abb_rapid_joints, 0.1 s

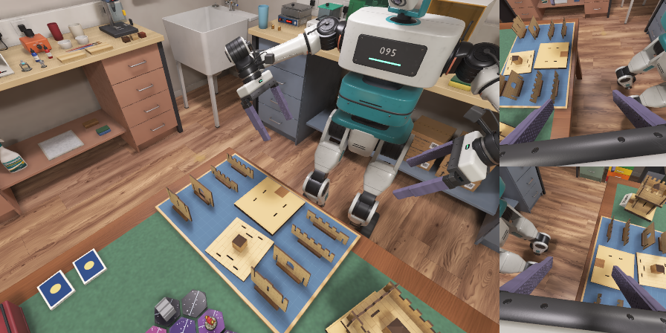R joints 56 48 -32 96 -81 100 -48, 470 -197 224, 0 59 -81, 100 0 0, 128. L joints 55 47 -30 97 -82 101 -47, 469 198 224, 0 -59 -81, -100 -1 0, 128. Torso joints 322. Base. Camera 1086 148 730, -57 -43 -70, -59 81 -2
T_ROB_R: MoveAbsJ [56.1,48.1,-31.6,96.5,-80.8,100.1,-47.9], vmax, fine, tool0;
T_ROB_R: g_MoveTo 128.0;
T_ROB_L: MoveAbsJ [55.1,47.1,-29.7,96.7,-81.8,101.2,-47.3], vmax, fine, tool0;
T_ROB_L: g_MoveTo 128.0;
Set_torso [322.0];
Set_base [0.0,0.0,0.0];

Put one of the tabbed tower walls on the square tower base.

T_ROB_R: MoveAbsJ [56.0,48.2,-31.5,96.5,-80.7,100.0,-47.9], vmax, fine, tool0;
T_ROB_L: MoveAbsJ [55.3,46.8,-29.9,96.4,-81.9,101.3,-47.5], vmax, fine, tool0;
Set_base [0.0,0.0,-3.8];
